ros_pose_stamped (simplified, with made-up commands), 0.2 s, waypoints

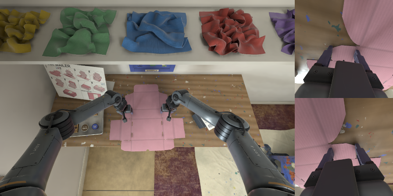R 463 -147 15, 0 4 -100, 3 -100 -4, 71. L 454 158 15, 0 -4 -100, 3 -100 4, 71. Base. Camera 216 0 937, 36 0 -93, 0 -100 0
right_pose: {position: {x: 0.4634, y: -0.1466, z: 0.0146}, orientation: {x: -1.000, y: -0.015, z: 0.001, w: 0.020}}
right_gripper: {position: 0.0706}
left_pose: {position: {x: 0.4538, y: 0.1578, z: 0.0148}, orientation: {x: 1.000, y: 0.017, z: 0.001, w: 0.022}}
left_gripper: {position: 0.0706}
base: {forward: 0.0000, left: 0.0000, turn_left: 0.000}

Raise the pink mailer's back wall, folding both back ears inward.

right_pose: {position: {x: 0.4633, y: -0.1406, z: 0.0313}, orientation: {x: -0.999, y: -0.017, z: 0.001, w: 0.027}}
right_gripper: {position: 0.0700}
left_pose: {position: {x: 0.4542, y: 0.1531, z: 0.0311}, orientation: {x: 0.999, y: 0.017, z: 0.001, w: 0.027}}
left_gripper: {position: 0.0700}
base: {forward: 0.0000, left: 0.0001, turn_left: 0.000}
